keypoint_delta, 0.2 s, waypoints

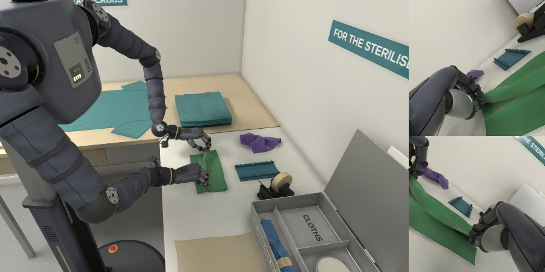R -13 723 765, 56 81 18, 77 -59 25, 0, tips 14 39 125, 21 50 125, 4 49 126, -12 47 122, -27 48 109. L -3 722 969, 56 83 2, -83 56 -2, 1, tips 16 -41 123, 21 -56 124, 4 -57 125, -13 -52 122, -28 -54 109. Base. Camera 1611, -1 56 83, 100 1 0

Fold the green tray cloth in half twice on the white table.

R502498500t501512496i499493497m500495498r500501499l500500500 L507495500491504500485511500t500498499i500502499m500500500l500500500 B500500500
